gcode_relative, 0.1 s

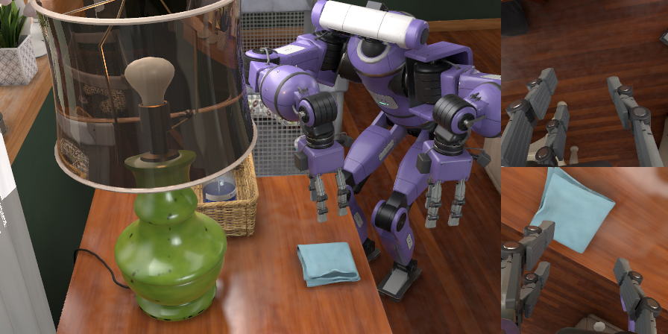R 671 176 794, -1 9 -100, -46 -88 -8, 80. L 553 410 816, 0 -1 -100, -66 -75 0, 58. Camera 1663 843 1652, -63 -57 -54, -66 75 -2

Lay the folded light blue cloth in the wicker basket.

T1 G91 G1 X3.9 Y12.5 Z-5.0 A-1.2 B0.1 C-3.1 S80.1
T2 G91 G1 X0.1 Y-0.1 Z0.0
